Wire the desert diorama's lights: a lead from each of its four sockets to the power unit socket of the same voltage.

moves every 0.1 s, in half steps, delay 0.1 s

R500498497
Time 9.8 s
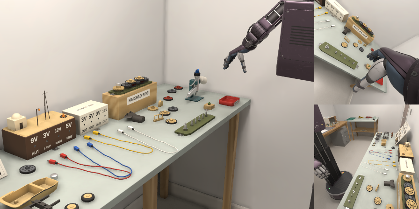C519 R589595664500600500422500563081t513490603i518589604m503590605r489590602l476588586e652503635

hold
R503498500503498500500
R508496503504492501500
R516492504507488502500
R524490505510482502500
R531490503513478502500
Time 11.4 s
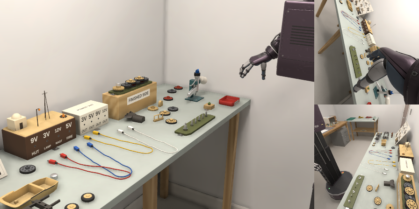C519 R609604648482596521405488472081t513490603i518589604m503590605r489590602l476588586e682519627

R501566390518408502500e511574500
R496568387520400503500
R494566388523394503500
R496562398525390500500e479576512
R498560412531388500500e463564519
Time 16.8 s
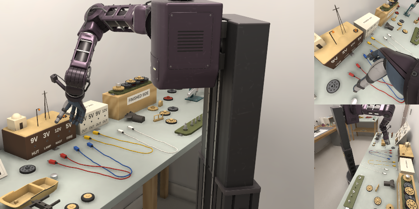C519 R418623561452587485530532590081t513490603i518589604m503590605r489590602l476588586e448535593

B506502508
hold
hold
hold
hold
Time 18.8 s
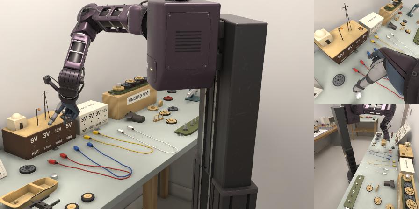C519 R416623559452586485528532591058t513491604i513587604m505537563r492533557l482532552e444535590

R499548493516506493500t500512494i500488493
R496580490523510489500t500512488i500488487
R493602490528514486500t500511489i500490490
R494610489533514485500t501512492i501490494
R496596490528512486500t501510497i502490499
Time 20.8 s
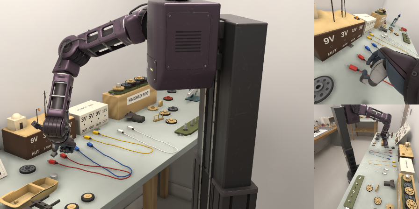C519 R414654558465592517543500590009t514524590i515554591m505536562r492534556l482533550e434560562

R487546521500508500500
R488550520500508500500
R493546513
R499534504
R503524500
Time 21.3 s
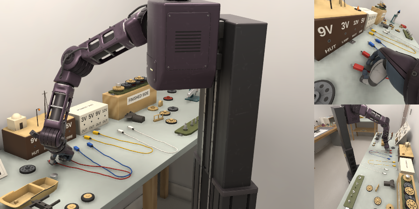C519 R412665562466592519547500588009t514524590i515554591m505536562r492534556l482533550e437569558

R501514499
hold
Rt500500501
hold
Ri499501501
hold
Rt499500502
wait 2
Rt500504501i501496501
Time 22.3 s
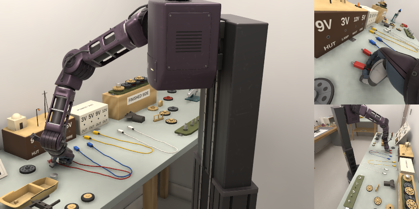C519 R412666562465592518547500588008t515525590i515555591m505536562r492534556l482533550e437570557

hold
Ri501495500
Ri500495500
Rt499502500i500495500
Rt499497500i500496500
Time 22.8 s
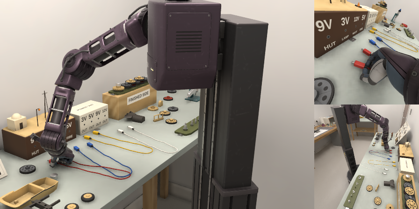C519 R412666562465592518547500588002t515528590i516547591m505536562r492534556l482533550e437570557

Ri500496500
Rt499501500i500499500
Rt500506499i501496498m500500498r500500498l500500498
Rt500510497i501494496m500500497
R501500499t500510496i501493495r500500497l501500498
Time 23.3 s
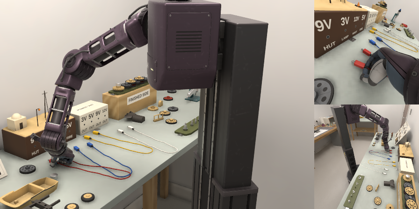C519 R412666562465592518547500588000t516528589i516545590m505536561r492534554l482533549e437570557

R503496500t500510496i501493496m500500497l501500498
R501484501496500499500i501493497m500500497r500500498e491480511
R501470501489498497500t500505499i501496499r500500498l500500498
R496460504482498496500m500500497r500500498l500500498
R490458507475502497500t500503499i500497499r500500498
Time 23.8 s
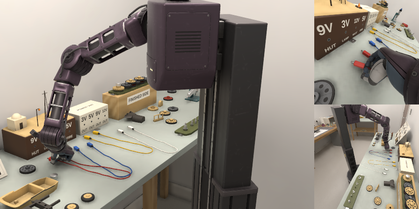C519 R411662562467594512546505589000t514530590i517544591m505537557r492533551l482533546e436564562

R480464514479512501500t501504499i500496499m500500498r500500498l500501498
R469472519490524507500m500501498r500501498
R464484518501528513500
R467492515507524510500
R480498508507516507500t501506497i501495497r500501499l500501499
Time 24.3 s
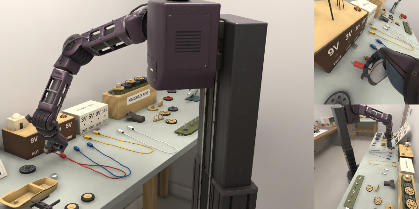C519 R404656566463592511559514579000t514530591i516544591m505538554r492534549l482534544e436560567

Rt501505498i501495498
hold
Rr499501499
hold
hold
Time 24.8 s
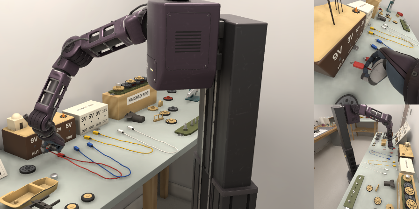C519 R403656567462592513562514578000t514529591i516544592m505538554r491536548l482535543e436560566

hold
hold
R494498503501502501500
R486498505
R479498510501504504500
R474498511501504504500
